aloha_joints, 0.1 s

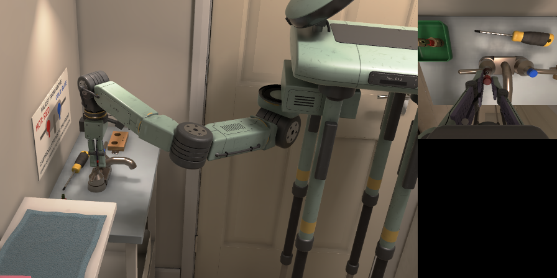R joints -57 99 82 93 79 98 137, 749 84 105, -1 0 -100, 8 -100 0, 16. Torso joints 620. Camera 331 1394 954, 6 -87 -49, -99 -10 6
[-0.989, 1.734, 1.436, 1.631, 1.387, 1.702, 2.393, 0.13, 0.620]

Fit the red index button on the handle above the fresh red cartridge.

[-0.973, 1.723, 1.453, 1.612, 1.412, 1.682, 2.397, 0.00, 0.620]
